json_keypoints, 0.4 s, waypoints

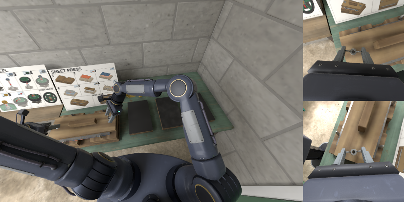R 353 294 120, -35 46 -82, 79 61 0, 48. L 274 599 121, 59 -5 -81, -11 -99 -1, 48. Base. Camera 46 9 719, 60 5 -80, 8 -100 0
{"right": {"points": [394.9, 239.5, 218.0, 325.8, 273.6, 119.9, 379.9, 315.3, 120.0]}, "left": {"points": [203.0, 605.9, 217.7, 270.2, 565.4, 120.7, 277.4, 633.3, 121.4]}, "base": [0.0, 0.0, 0.000]}

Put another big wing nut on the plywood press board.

{"right": {"points": [395.0, 239.7, 206.5, 329.9, 276.9, 108.4, 376.1, 312.4, 108.5]}, "left": {"points": [203.0, 605.6, 205.7, 270.7, 569.9, 108.7, 276.9, 628.4, 109.4]}}
